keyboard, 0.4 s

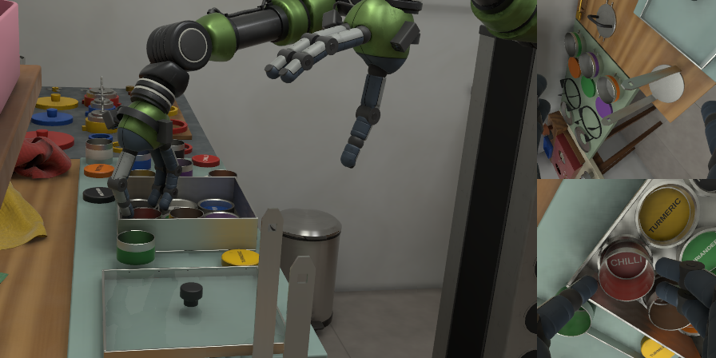R -158 381 1055, 0 100 0, 55 -1 84, 49, tips 0 -34 145, 12 32 146, -12 33 147. L 67 171 790, -54 72 -43, 57 69 44, 126, tips 0 75 145, 12 -74 147, -12 -74 147. Base. Camera 457, 2 30 95, 100 -7 0

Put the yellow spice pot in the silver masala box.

R> a10 r7 w50 index 0 1 0 middle 0 1 0
